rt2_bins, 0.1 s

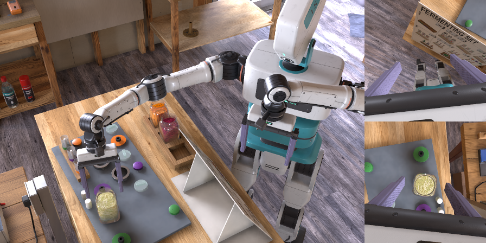R 635 -472 160, 27 21 -94, 61 -79 0, 104. L 440 18 375, 0 0 -100, 0 -100 0, 128. Base. Camera 1362 165 1374, -66 -30 -69, -41 91 -1

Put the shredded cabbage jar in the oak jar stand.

0 128 128 128 128 128 128 48 128 128 128 128 128 128 0 128 128 128
